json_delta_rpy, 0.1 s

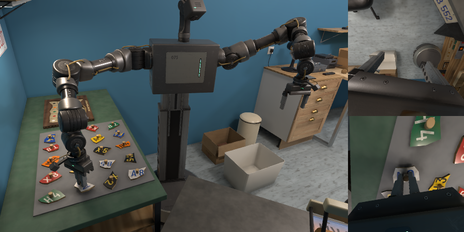R 529 -508 43, 0 0 -100, -64 -77 0, 14. L 360 522 257, 0 0 -100, 0 -100 0, 110. Base. Camera 1260 -301 718, -87 19 -46, 19 98 4

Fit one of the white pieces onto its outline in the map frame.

{"right": {"position": {"x": -5.8, "y": -2.7, "z": 8.1}, "rotation": {"roll": 0.0, "pitch": 0.0, "yaw": -0.5}, "grip": 0.08}}
